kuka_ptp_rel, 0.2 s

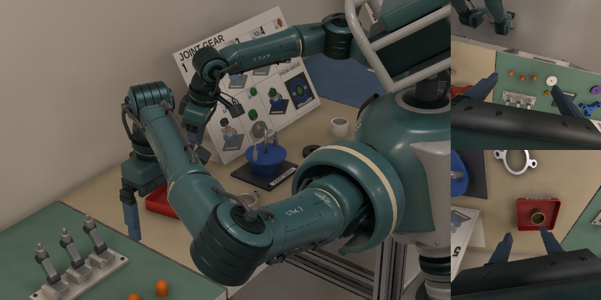R joints 102 5 -100 70 -84 76 -140, 553 40 133, 22 10 -97, -41 91 0, 57. L joints 23 110 1 120 119 -102 29, 291 395 252, 0 0 -100, 0 100 0, 110. Torso joints 361. Base. Camera -476 1090 964, 58 -65 -50, -76 -65 -4

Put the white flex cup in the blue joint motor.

R: PTP_REL {A1 1.69, A2 7.51, A3 -0.77, A4 8.02, A5 0.00, A6 1.63, A7 7.26}
